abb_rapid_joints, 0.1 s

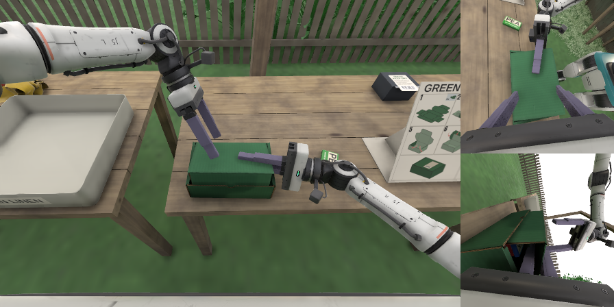R joints 21 39 -45 87 -43 43 -172, 475 -35 902, 26 96 -9, 32 0 95, 11. L joints 96 18 -114 62 -42 75 -54, 497 43 949, -33 -41 -85, -93 1 36, 100. Torso joints 401. Base. Head 0 53. Camera 145 0 1362, 61 0 -79, 0 -100 0
T_ROB_R: MoveAbsJ [21.4,39.2,-45.1,87.4,-42.6,42.9,-172.3], vmax, fine, tool0;
T_ROB_R: g_MoveTo 11.5;
T_ROB_L: MoveAbsJ [95.9,18.4,-113.5,62.5,-41.9,75.2,-54.2], vmax, fine, tool0;
T_ROB_L: g_MoveTo 100.1;
Set_torso [400.8];
Set_base [0.0,0.0,0.0];
Set_head [0.0,52.6];

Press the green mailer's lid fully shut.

T_ROB_R: MoveAbsJ [21.4,39.0,-45.1,86.8,-42.5,43.8,-172.8], vmax, fine, tool0;
T_ROB_R: g_MoveTo 22.5;
T_ROB_L: MoveAbsJ [92.1,13.7,-114.0,53.6,-42.7,78.0,-57.4], vmax, fine, tool0;
Set_base [-0.2,0.1,0.0];
Set_head [-0.2,52.6];
